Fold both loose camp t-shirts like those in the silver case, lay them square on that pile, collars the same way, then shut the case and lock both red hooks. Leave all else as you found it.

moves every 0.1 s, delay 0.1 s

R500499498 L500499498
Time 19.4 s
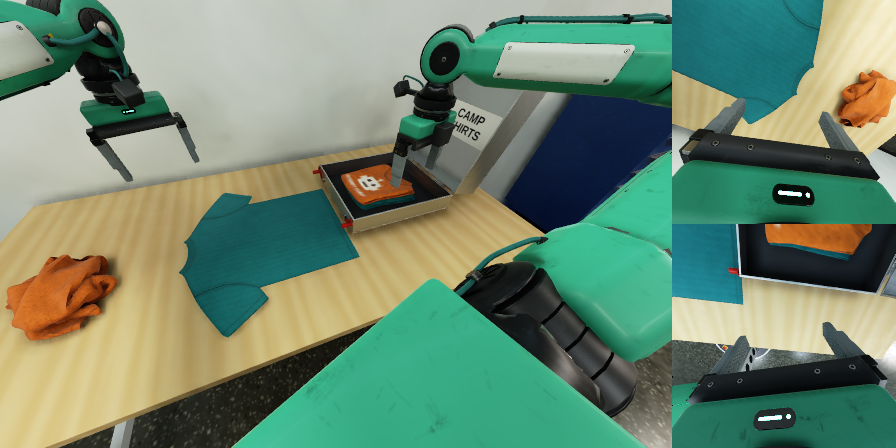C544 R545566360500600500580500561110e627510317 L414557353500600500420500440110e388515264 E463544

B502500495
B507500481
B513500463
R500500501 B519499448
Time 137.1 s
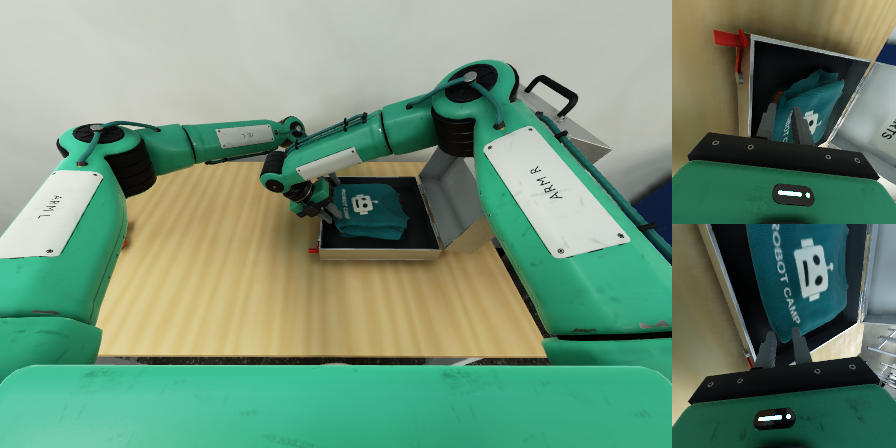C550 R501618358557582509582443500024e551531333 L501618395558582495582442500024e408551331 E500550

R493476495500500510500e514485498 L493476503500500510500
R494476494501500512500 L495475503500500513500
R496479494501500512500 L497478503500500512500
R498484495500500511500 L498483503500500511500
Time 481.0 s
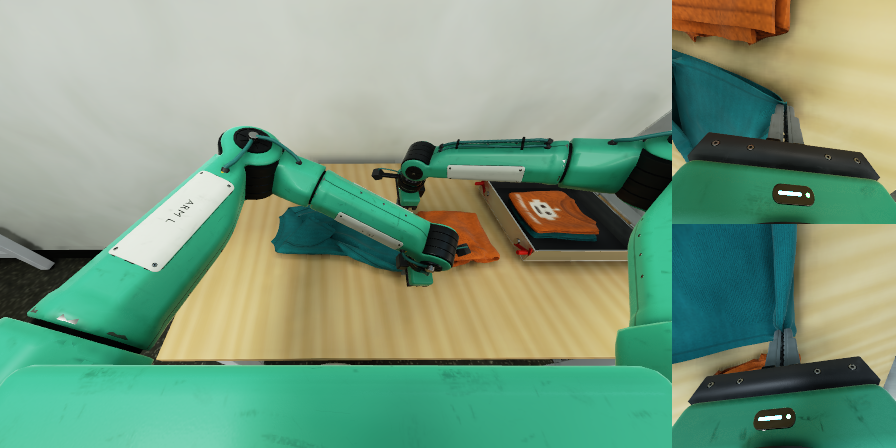C550 R551630377501597522502478597002e625545317 L550638327501596529498529404003e465553333 E500550

R499514485505500500500 L500499498505500500500
R499513488504500500500 L499499499504500500500
R499510491 L499499500503500500500
R499506495502500500500 L499499500
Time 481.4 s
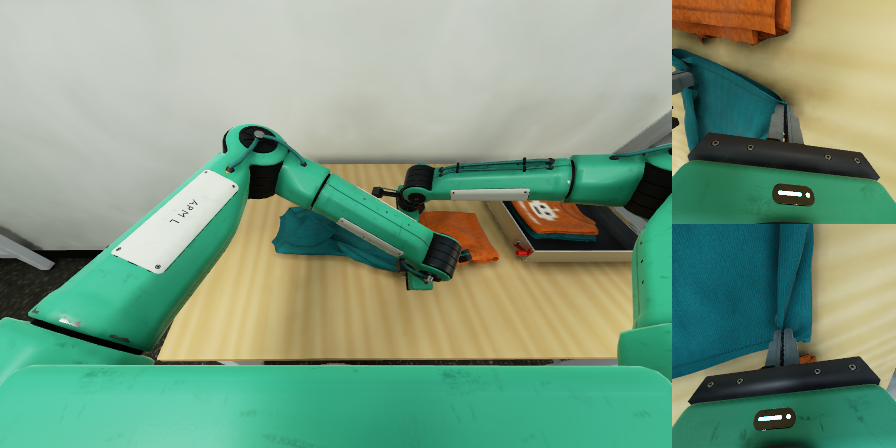C550 R551637370501596529502471596002e627549315 L550639327501593536498536407003e467552333 E500550

hold
hold
hold
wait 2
R500499499500500499500
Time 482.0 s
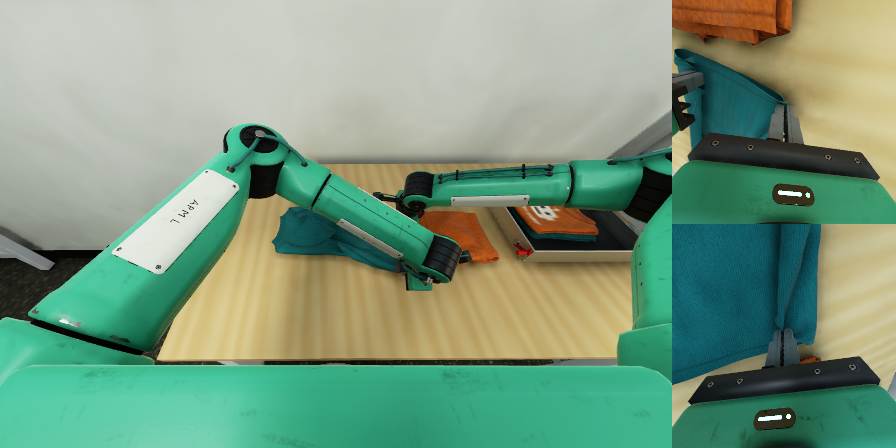C550 R551638369500595531502469595002e628550314 L550639327501593537498537407003e468552333 E500550

R500500499
hold
hold
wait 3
R499499499500500500518
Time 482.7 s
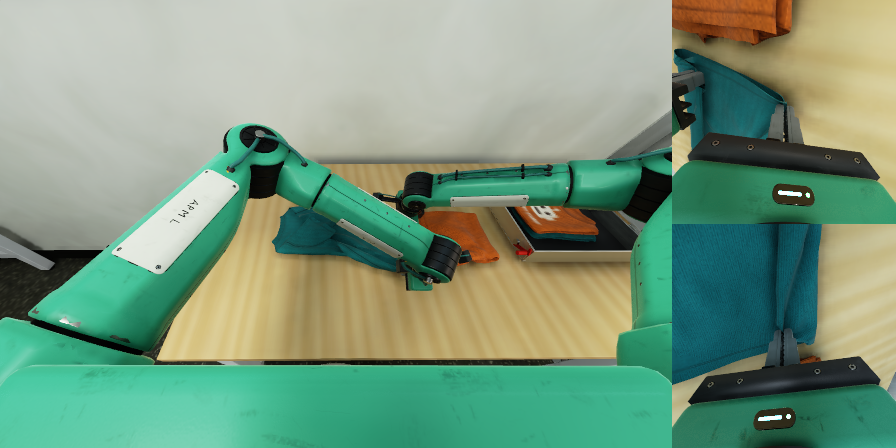C550 R551639369501595531502469595002e628550314 L550639327501593537498537407003e468552333 E500550

hold
hold
hold
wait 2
R499493497
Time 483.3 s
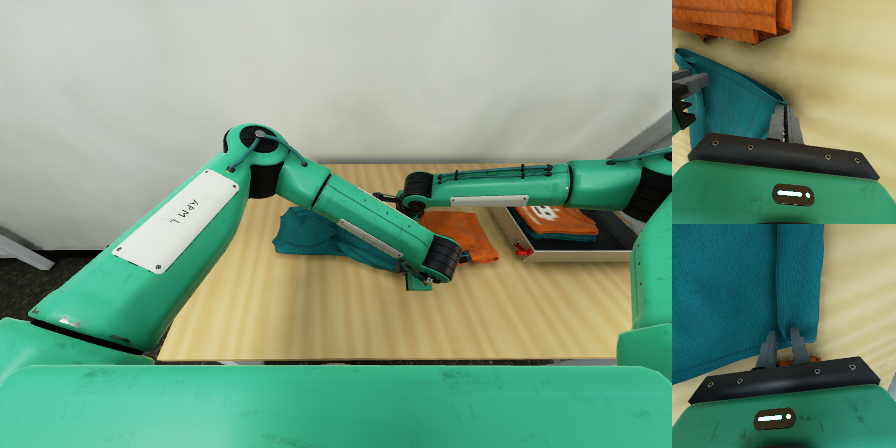C550 R551639369501595531502469595020e628550314 L550639327501593537498537407003e468552333 E500550

R499487495500500500504
R499480494499500500500
R500475494498500501505
R502469497495503502500
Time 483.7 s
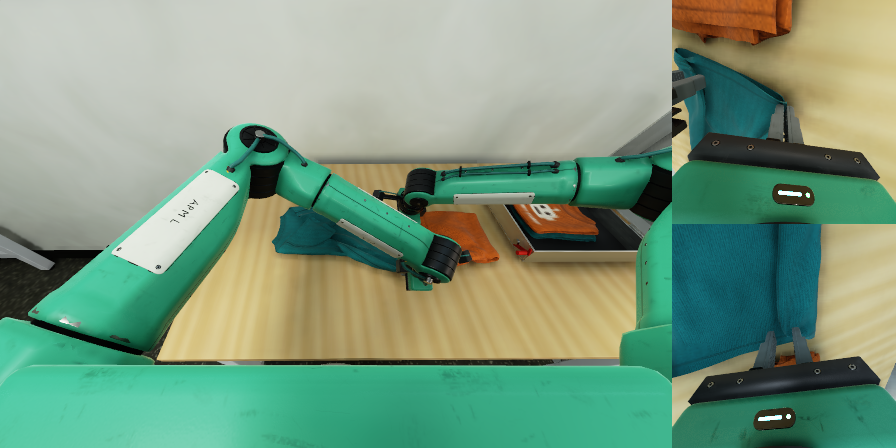C550 R551634367501595530502470595024e629548313 L550639327501593537498537407003e468552333 E500550

R505466500492507502503
R509465503490511502500
R512469502489513503500
R515473502491513503500
